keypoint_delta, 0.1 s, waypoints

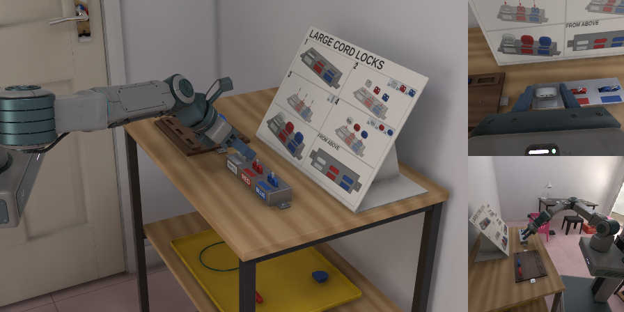R 17 651 1352, 64 69 32, 45 0 -89, 55. Camera 1559, 0 44 90, 100 1 0

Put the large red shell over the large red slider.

R482470516500500500501500501
